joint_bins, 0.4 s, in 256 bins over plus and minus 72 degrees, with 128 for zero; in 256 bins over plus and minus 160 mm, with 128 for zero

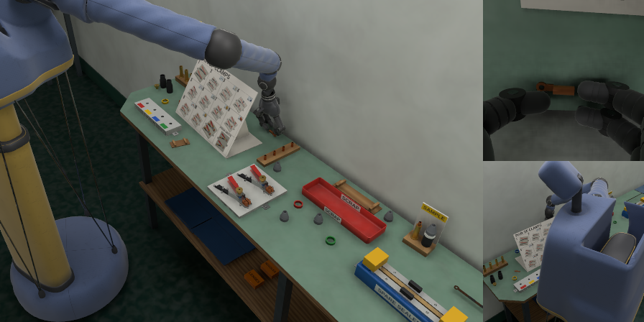R joints 50 70 -78 79 -52 -13 27, 687 -731 15, 17 -7 -98, 38 92 0, 27, tips 0 -25 158, 15 24 160, -15 24 160. Torso joints 911. Base. Camera -802 -1469 1163, 67 40 -63, 53 -85 2

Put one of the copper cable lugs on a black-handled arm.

128 127 128 127 128 128 128 44 128 128 128 128 128 128 128 128 128 128 128 128 128
